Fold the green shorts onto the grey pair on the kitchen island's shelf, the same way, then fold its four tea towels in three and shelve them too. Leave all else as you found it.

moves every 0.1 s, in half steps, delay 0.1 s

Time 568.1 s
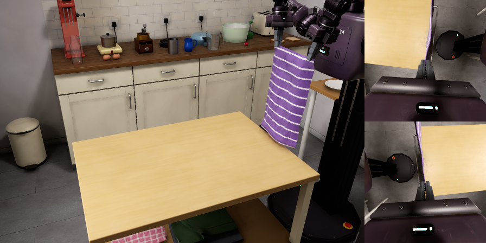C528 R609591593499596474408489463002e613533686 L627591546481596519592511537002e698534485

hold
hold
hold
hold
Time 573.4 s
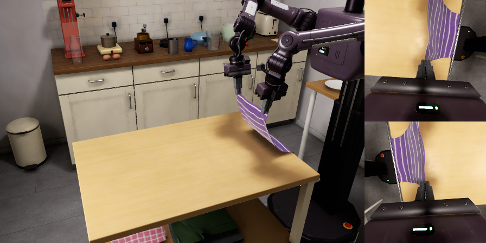C528 R564642575506598479407498463002e592551655 L582642529491598519593501537002e658550493

R470532489 L468532488
R475526491 L477526492
R485518495499500502500 L485518494497500501500
R494508498
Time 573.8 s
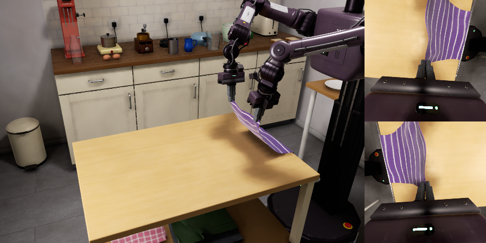C528 R558647573505598479407497463002e591554650 L577648527490598519593503536002e654553496

L502500501
hold
hold
hold
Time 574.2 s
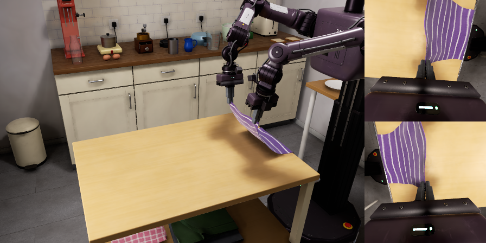C528 R558648573505598479407497463002e591554650 L576648527489598518593504536002e654554496

hold
R499498502 L502498501
L502498501
hold
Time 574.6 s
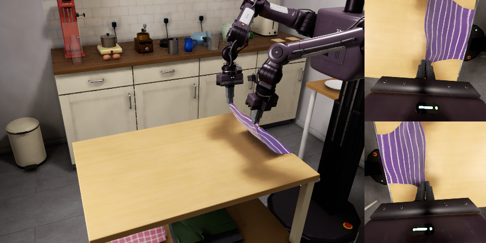C528 R558648573505598479407497463002e591554650 L576648526489598518593503536002e653554496

L502500501
hold
hold
hold
R496498498 L497498501
